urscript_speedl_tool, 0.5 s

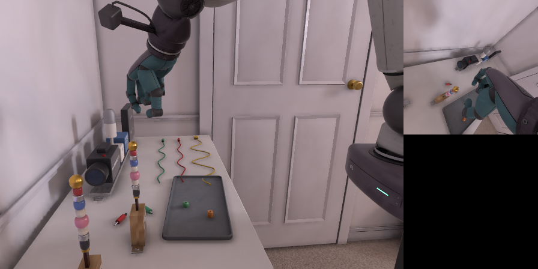R -112 119 530, 0 100 1, -62 -1 79, 22, tips 17 21 107, 17 73 108, 7 44 74, -10 40 66, -21 40 59. Base. Camera 401, 0 28 96, 100 0 0

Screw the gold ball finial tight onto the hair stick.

speedl(in_tool([-0.038, -0.027, -0.039, 0.00, 0.00, -0.57]), a=5)
rq_move(196)
set_thumb([0.000, 0.000, 0.000])
set_index([0.000, 0.000, 0.000])
set_middle([0.000, 0.000, 0.000])
set_ring([0.000, 0.000, 0.000])
set_little([0.000, 0.000, 0.000])
set_base([0.000, 0.000, 0.000])
